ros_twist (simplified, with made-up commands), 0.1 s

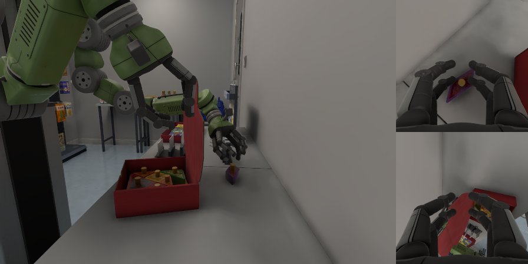R 540 -210 1029, 37 38 -85, -80 -33 -50, 24, tips 18 -20 146, 18 20 147, -18 20 147, -18 -20 146. L 644 115 848, 50 -56 -66, -75 -67 0, 24, tips 18 20 147, 18 -20 147, -18 -20 147, -18 20 147. Base. Camera 654 -579 1083, -19 96 -23, 98 20 1

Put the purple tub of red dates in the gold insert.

right_twist: {linear: {x: 0.000, y: 0.000, z: 0.000}, angular: {x: 0.00, y: 0.00, z: 0.00}}
right_gripper: {position: 0.024}
right_thumb: {thumb_x: 0.000, thumb_y: 0.000, thumb_z: 0.000}
right_index: {index_x: 0.000, index_y: 0.000, index_z: 0.000}
right_middle: {middle_x: 0.000, middle_y: 0.000, middle_z: 0.000}
right_ring: {ring_x: 0.000, ring_y: 0.000, ring_z: 0.000}
left_twist: {linear: {x: 0.000, y: -0.001, z: -0.069}, angular: {x: 0.00, y: 0.00, z: -0.11}}
left_gripper: {position: 0.024}
left_thumb: {thumb_x: 0.000, thumb_y: 0.000, thumb_z: 0.000}
left_index: {index_x: 0.000, index_y: 0.000, index_z: 0.000}
left_middle: {middle_x: 0.000, middle_y: 0.000, middle_z: 0.000}
left_ring: {ring_x: 0.000, ring_y: 0.000, ring_z: 0.000}
cmd_vel: {linear: {x: 0.000, y: 0.000}, angular: {z: 0.00}}
